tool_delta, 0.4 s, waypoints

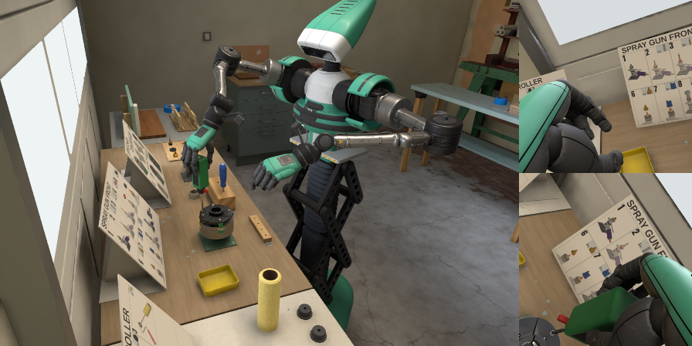R -176 528 1074, -2 100 2, -66 0 -75, 36, tips 15 21 124, 21 71 126, 4 73 125, -14 72 121, -28 67 109. L 14 511 929, -44 89 15, 79 31 53, 13, tips 15 -27 124, 15 -67 126, 7 -43 74, -10 -41 66, -22 -39 60. Base. Camera 832, 1 45 89, 100 -3 0

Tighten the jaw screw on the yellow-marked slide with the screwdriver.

R499500506500500501485t504538486i499478493m500488496r502496499l500500500 L500499501500500500501t500500500i499500500m499500500r500500500l500500500 B500500500
